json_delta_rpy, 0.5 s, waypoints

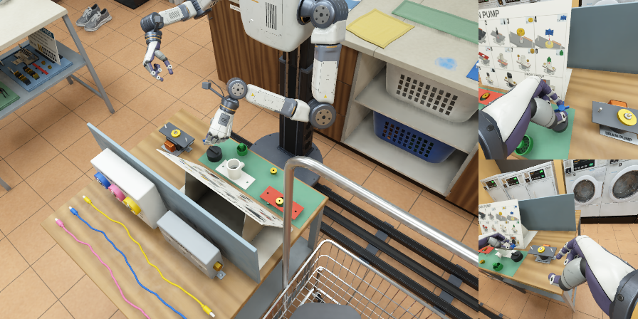R 433 -270 187, 0 74 -67, 100 0 0, 21, tips 15 22 124, 15 72 125, 6 43 75, -10 40 67, -21 39 60. L 532 44 102, 28 -41 -87, -83 -55 -1, 7, tips 15 -28 124, 16 -55 126, 7 -45 65, -10 -42 58, -22 -41 53. Base. Camera 1075 786 1146, -41 -45 -79, -65 75 -8

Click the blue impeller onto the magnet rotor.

{"right": {"position": {"x": 0.1, "y": -0.1, "z": 0.1}, "grip": 0.23, "thumb": {"thumb_x": 0.1, "thumb_y": -0.3, "thumb_z": 0.1}, "index": {"index_x": -0.2, "index_y": 0.2, "index_z": 0.0}, "middle": {"middle_x": -0.1, "middle_y": 0.2, "middle_z": -0.5}, "ring": {"ring_x": -0.1, "ring_y": 0.2, "ring_z": -0.4}, "little": {"little_x": 0.2, "little_y": 0.0, "little_z": 0.1}}, "left": {"position": {"x": 25.3, "y": -131.5, "z": 7.6}, "rotation": {"roll": -0.4, "pitch": 0.2, "yaw": -20.7}, "grip": 0.00, "thumb": {"thumb_x": 1.0, "thumb_y": -11.2, "thumb_z": -3.0}, "index": {"index_x": 1.7, "index_y": 10.9, "index_z": -4.0}, "middle": {"middle_x": 0.0, "middle_y": 0.0, "middle_z": -2.0}, "ring": {"ring_x": -0.4, "ring_y": -0.9, "ring_z": -2.0}, "little": {"little_x": 0.2, "little_y": -0.4, "little_z": -1.1}}}
